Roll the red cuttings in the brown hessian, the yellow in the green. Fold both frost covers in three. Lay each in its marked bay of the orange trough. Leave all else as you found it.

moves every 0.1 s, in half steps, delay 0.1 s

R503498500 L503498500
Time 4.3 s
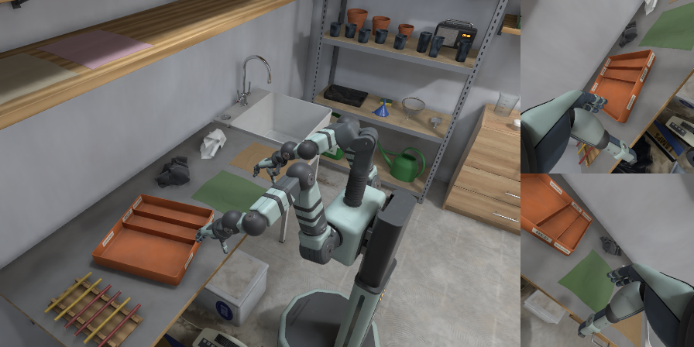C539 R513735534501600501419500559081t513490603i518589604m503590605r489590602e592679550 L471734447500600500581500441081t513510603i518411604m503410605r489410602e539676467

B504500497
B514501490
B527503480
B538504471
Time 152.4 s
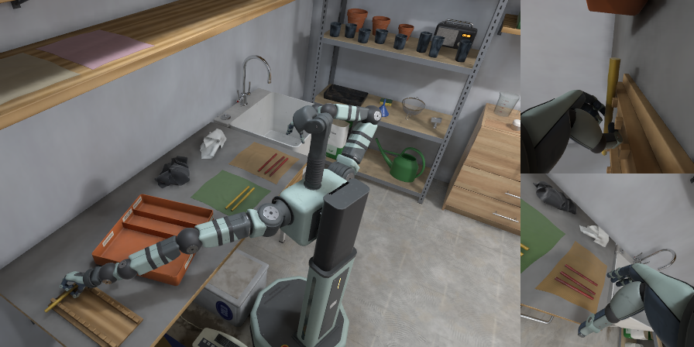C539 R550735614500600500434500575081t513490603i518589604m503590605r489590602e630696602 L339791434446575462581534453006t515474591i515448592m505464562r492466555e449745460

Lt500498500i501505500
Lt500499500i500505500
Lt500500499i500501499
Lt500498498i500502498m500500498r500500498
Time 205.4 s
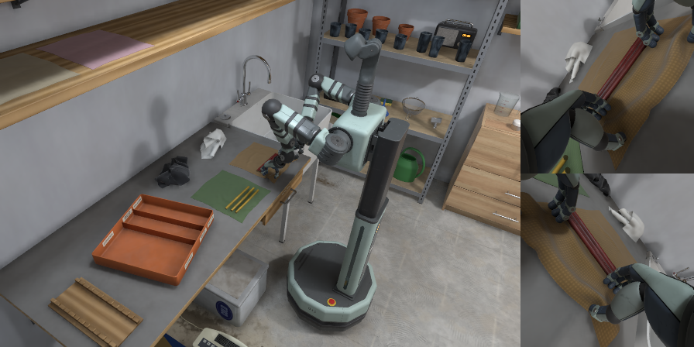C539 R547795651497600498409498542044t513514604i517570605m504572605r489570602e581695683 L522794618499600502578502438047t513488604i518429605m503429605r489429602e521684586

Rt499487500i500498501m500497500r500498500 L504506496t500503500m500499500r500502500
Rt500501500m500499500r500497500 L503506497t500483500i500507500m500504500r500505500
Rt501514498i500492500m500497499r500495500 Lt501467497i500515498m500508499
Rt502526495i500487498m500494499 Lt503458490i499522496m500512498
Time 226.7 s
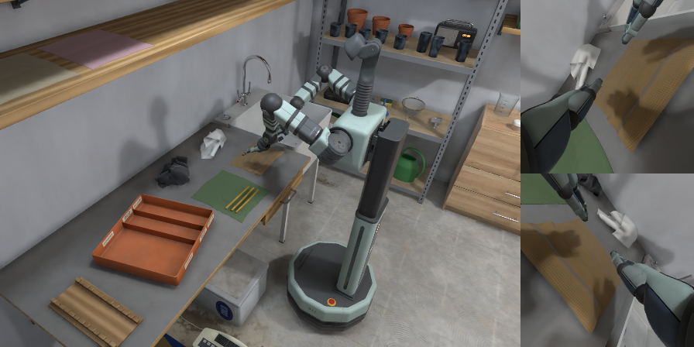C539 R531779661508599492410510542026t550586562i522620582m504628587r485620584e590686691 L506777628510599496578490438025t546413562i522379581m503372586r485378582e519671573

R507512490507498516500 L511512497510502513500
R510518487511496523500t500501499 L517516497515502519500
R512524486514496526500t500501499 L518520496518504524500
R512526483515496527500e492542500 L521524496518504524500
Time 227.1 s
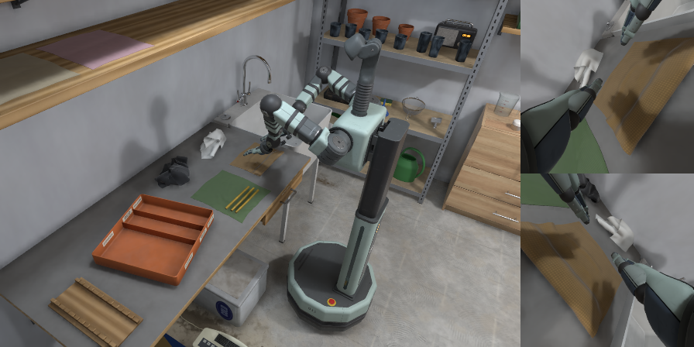C539 R531782660497600498409498540026t547587563i522621581m504629586r485622582e590689691 L507780627500600503577502436025t546413562i522379581m503372586r485378582e519673575

R513530479514494528500e490546501 L523528495519504523500
R516534479514494528500e485536490 L524530493521504524500
R519534479514496526500 L526532492518504524500
R520536481512498521500 L526534489514504520500
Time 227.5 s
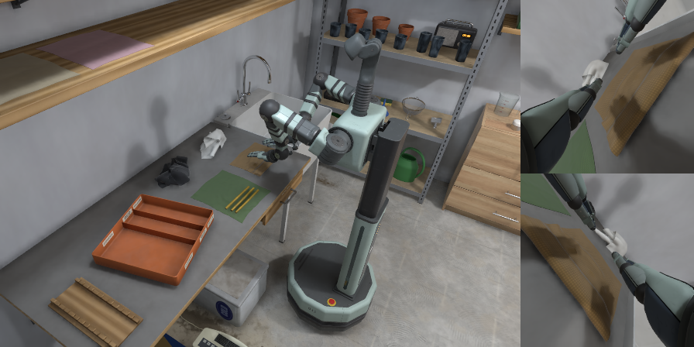C539 R533788656476597508410475535025t547587562i522621581m504629586r485622582e587697690 L511786627482597518573525436025t546413562i522379581m503372586r485378582e518683581

R520534481507498516500 L527532488511504514500
R519532482503498509500 L527532488507502507500
R520530483 L526530486
R524530485501500501500 L524528488
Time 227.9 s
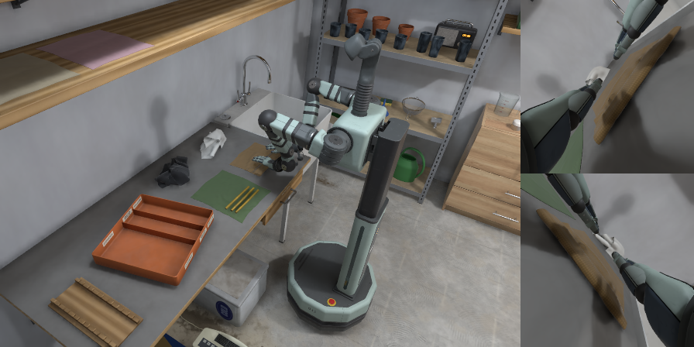C539 R537796653465593513413462532025t547587562i522621581m504629586r485622582e578701681 L516794625473593525568537437025t546413562i522379581m503372586r485378582e517697585

R521526488 L523524489
R517520489 L519518490
R513512493 L513510493
L507504496
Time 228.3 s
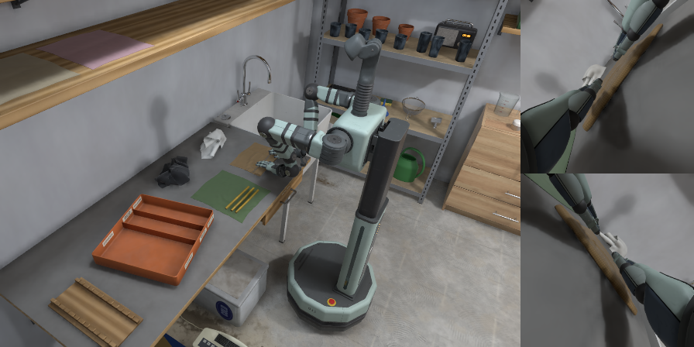C539 R541801650464592514413462532025t547587562i522621581m504629586r485622582e575706677 L520800623472593525568538437025t546413562i522379581m503372586r485378582e517705584

hold
R501500499
hold
hold
hold
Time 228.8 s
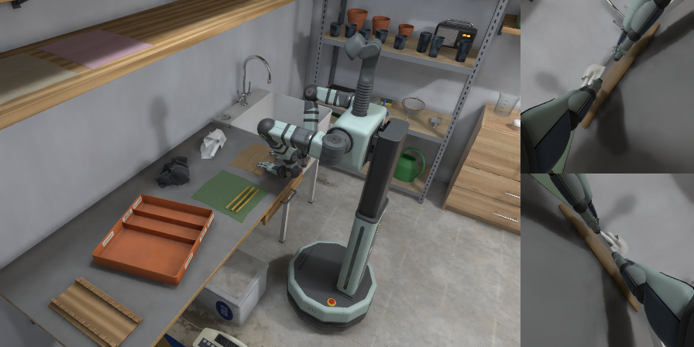C539 R542802650464592513413462532025t547587562i522621581m504629586r485622582e575707677 L521800622472593525568537437025t546413562i522379581m503372586r485378582e517706584

R501500499 L501500499
R501502499 L501502499
hold
R501502499 L504500499
L504500499
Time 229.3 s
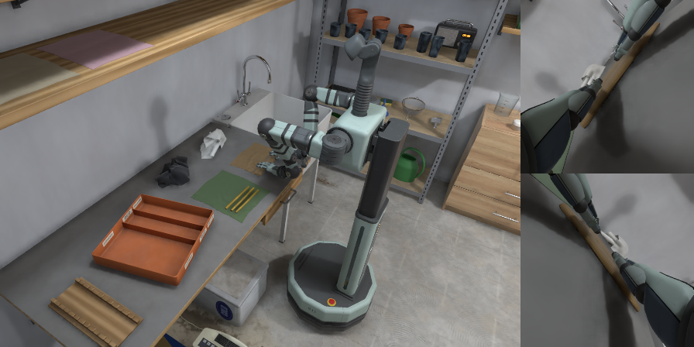C539 R542803650464592513413462532025t547587562i522621581m504629586r485622582e575707676 L521801622472593525568537437025t546413562i522379581m503372586r485378582e517706585

R501502499
R503502500 L501502499
R503502500
L503500500
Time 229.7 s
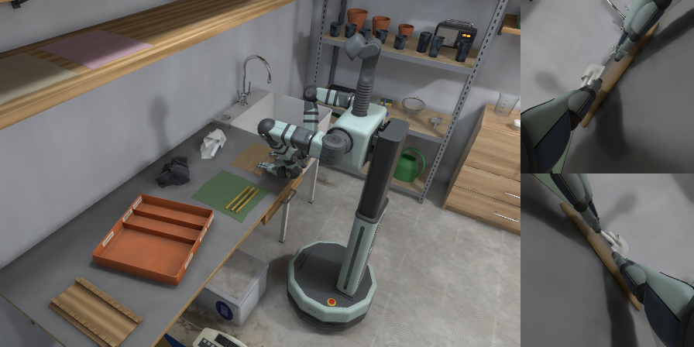C539 R542803650464592513413462532025t547587562i522621581m504629586r485622582e574708676 L521801622472593525568537437025t546413562i522379581m503372586r485378582e517706585

R503502497 L503500500
hold
R501500499
hold
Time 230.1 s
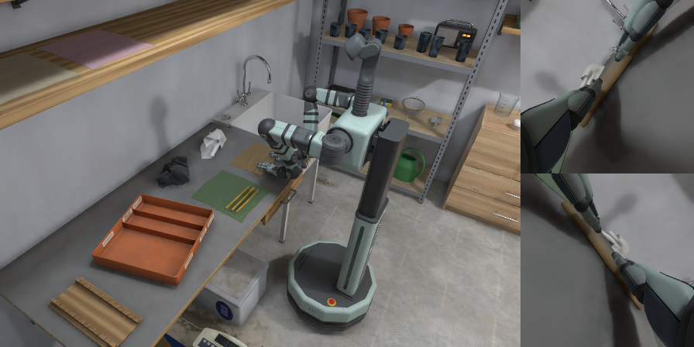C539 R542804650464592513413462532025t547587562i522621581m504629586r485622582e574708675 L521802622472593525568537437025t546413562i522379581m503372586r485378582e517706585

hold
L503500500
R501500499
R501502499 L503502497
hold
R501502499 L501502499
R501502499
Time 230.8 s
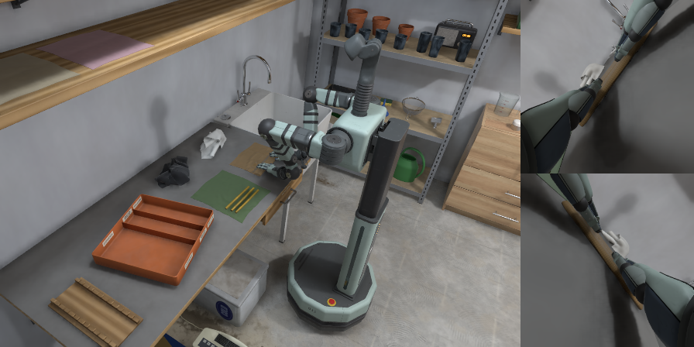C539 R542804650464592513413462532025t547587562i522621581m504629586r485622582e574708675 L521802622473593525568537437025t546413562i522379581m503372586r485378582e517707586

R501502499 L503502500
R503502500
L501502499
R501502499
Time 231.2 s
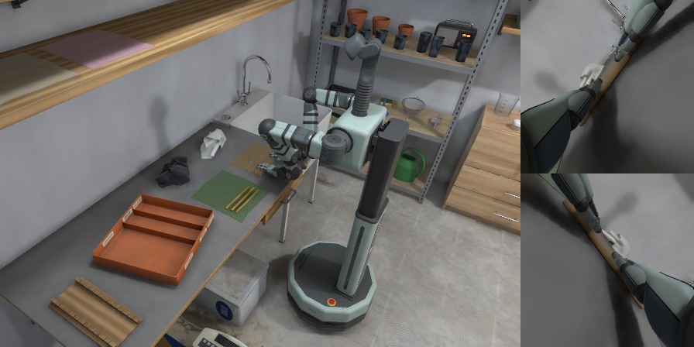C539 R542805650464592513413462532025t547587562i522621581m504629586r485622582e574709674 L521803622472593525568537437025t546413562i522379581m503372586r485378582e518707586

hold
L504500499
hold
hold
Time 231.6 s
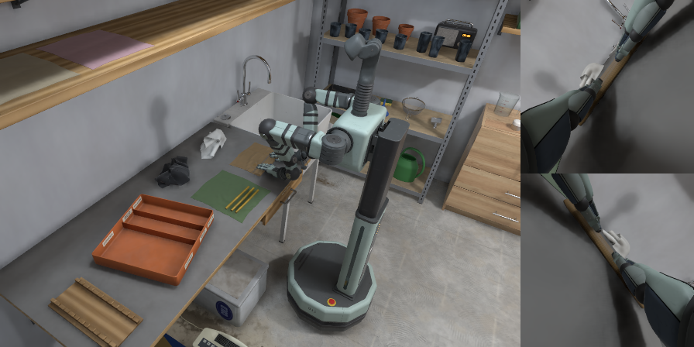C539 R542805650464592513413462532025t547587562i522621581m504629586r485622582e573709674 L521803622473593525568537437025t546413562i522379581m503372586r485378582e518708586

hold
R499500501 L499498501
R494502503 L493500504
R491502506 L491502506
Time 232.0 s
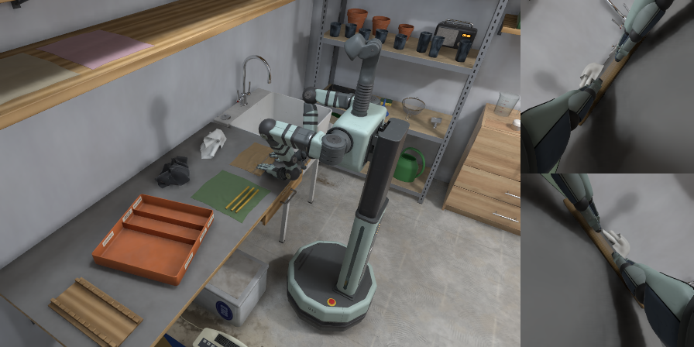C539 R541806650464592514413462532025t547587562i522621581m504629586r485622582e573709674 L520803622472593525568537437025t546413562i522379581m503372586r485378582e519707587

R490502507 L490502507
R490502507i500499501 L489502505
R489502505 L490502507
R489502505i500498502 L490504507i500501501
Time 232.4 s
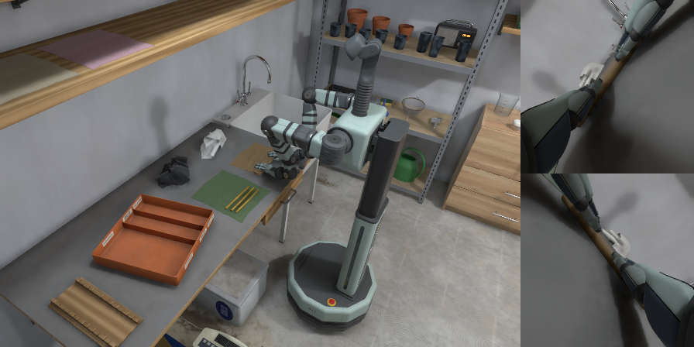C539 R539806652464592514413461532025t547587562i523622580m504629586r485622582e572708673 L518804624472593526567538437025t546413562i522378580m503372586r485378582e521705590

R490502507 L490502507
R490502507i500498503 L489502505i500502502
R490502507i500498503 L489500505
R490500507 L490500507i500501502
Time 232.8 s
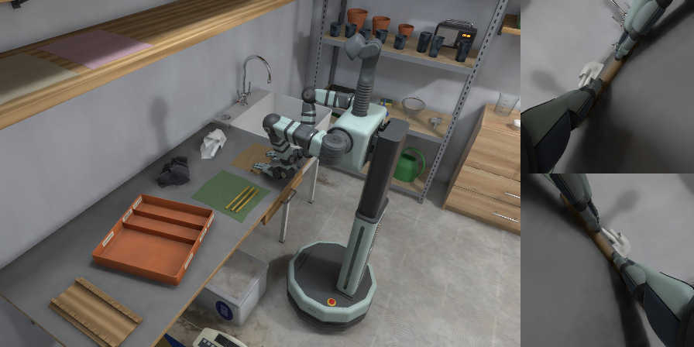C539 R536807653464592513413461532025t547587562i523622580m504629586r485622582e572707672 L515805625473593526568538437025t546413562i522379581m503372586r485378582e522704592

R489502505 L490502507
R489502505 L490502507i501500500
R490502507 L490502507i500501501
R490502507i500498502 L490502507
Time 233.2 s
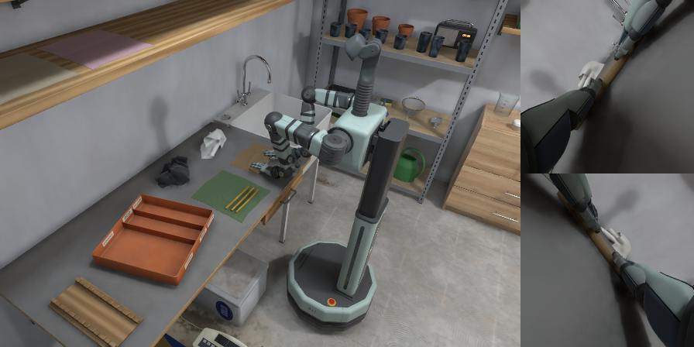C539 R534807655464592513413461532025t547588562i523621581m504629586r485622582e571706671 L513805627472593526567538437025t546413562i522379581m503372586r485378582e524703594

R490502507t500499501 L489502505
R491502506i499498501 L493500504t500500501
L497500503
Ri500500499 Lt500501502
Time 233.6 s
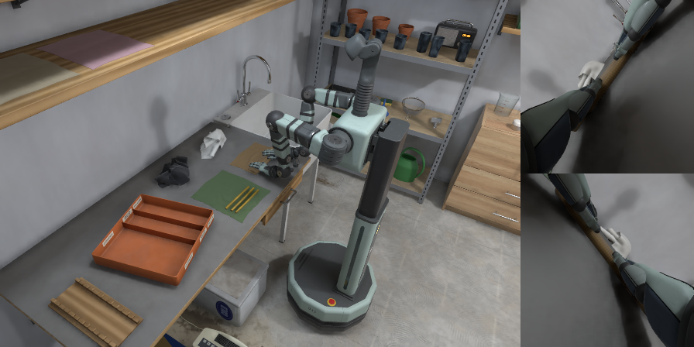C539 R532807656464592513413461532024t546588562i522619583m504629586r485622582e571706670 L511805628473593526567538437024t546412562i522380582m503372586r485378582e526702596

Rt500499502i500502499 Li500500499
Ri500501499
Ri500501499
hold
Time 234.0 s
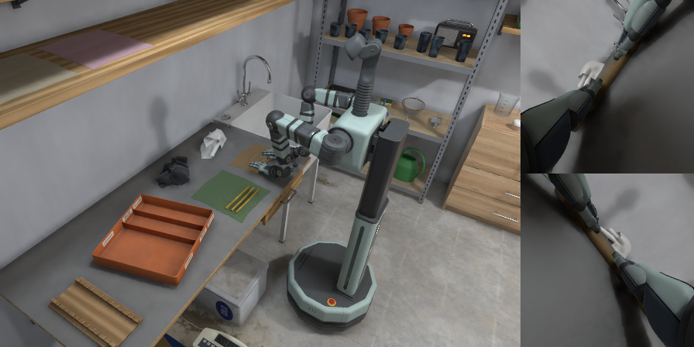C539 R532807656464592513414461532024t546588562i522620582m504629586r485622582e571706670 L511805628473593526568538437024t546412562i522380581m503372586r485378582e526702596

Rt500499502
R500502500t500499503 L499502499t501501502i500500501
R497502503t500498503 L494502503
R491504506 L491502506499500501500
